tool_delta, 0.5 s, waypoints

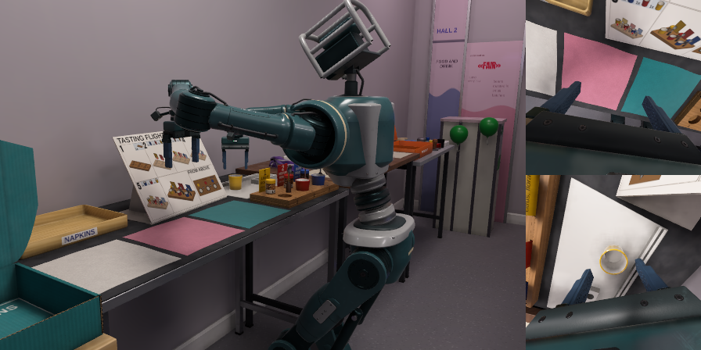R -111 321 1840, 0 100 0, -100 0 -7, 76. L -240 220 1349, 0 100 0, 51 0 86, 110. Base. Camera 1263, 0 19 98, 100 0 0

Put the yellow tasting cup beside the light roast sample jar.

R500500541500501500500 L500500500 B500500500
